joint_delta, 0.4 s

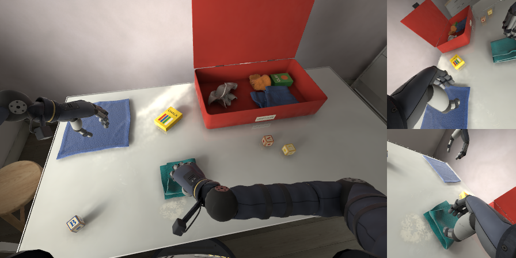R joints 36 30 -90 127 -6 -69 62, 334 40 73, 17 13 -98, 76 61 21, 38, tips 15 20 124, 22 73 125, 4 73 125, -12 74 121, -27 76 109. L joints 50 78 -65 107 96 -41 -28, 488 322 168, 5 -5 -100, -69 73 -7, 40, tips 15 -19 124, 21 -74 126, 4 -74 125, -13 -75 122, -28 -76 109. Torso joints 706. Base. Head 0 54. Camera 123 0 668, 59 0 -81, 0 -100 0

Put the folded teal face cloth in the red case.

R576556490489610652417499t500500500i500500500m500500500r500500500l500500500 L500500500500500500500501t500500500i500499500m500500500r500500500l500500500 B500500500 E499500
